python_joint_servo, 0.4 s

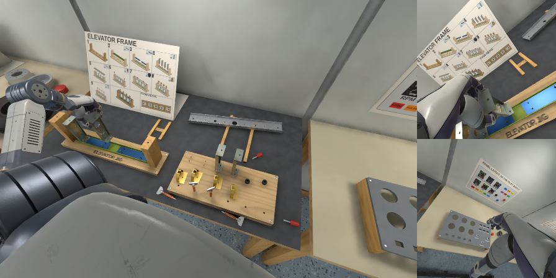R joints 117 89 -67 107 -86 102 -161, 391 -470 557, 0 0 -100, 100 0 0, 96, tips 15 -12 123, 21 106 124, 4 106 125, -13 107 122, -28 104 102. L joints -27 41 64 94 62 -79 -26, 278 690 183, -1 0 -100, -96 -27 1, 28, tips 15 -17 124, 15 -75 125, 6 -45 63, -10 -43 56, -22 -41 51. Torso joints 855. Base. Camera 112 42 699, 51 34 -79, 56 -83 0
right.servo_j([2.049, 1.554, -1.176, 1.869, -1.506, 1.788, -2.818])
right.gripper.move(0.096)
right.move_thumb(0.015, -0.012, 0.123)
right.move_index(0.021, 0.106, 0.124)
right.move_middle(0.004, 0.106, 0.125)
right.move_ring(-0.013, 0.107, 0.122)
right.move_little(-0.028, 0.104, 0.102)
left.servo_j([-0.473, 0.707, 1.124, 1.647, 1.076, -1.383, -0.448])
left.gripper.move(0.028)
left.move_thumb(0.015, -0.017, 0.124)
left.move_index(0.015, -0.075, 0.125)
left.move_middle(0.006, -0.045, 0.063)
left.move_ring(-0.010, -0.043, 0.056)
left.move_little(-0.022, -0.041, 0.051)
torso.move(0.855)
base.move(0.000, 0.000, 0.000)

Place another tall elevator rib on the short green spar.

right.servo_j([2.048, 1.555, -1.177, 1.869, -1.506, 1.788, -2.820])
left.servo_j([-0.482, 0.713, 1.159, 1.512, 1.108, -1.344, -0.583])
left.gripper.move(0.012)
left.move_thumb(0.016, -0.035, 0.121)
left.move_index(0.017, -0.056, 0.122)
left.move_little(-0.021, -0.041, 0.051)
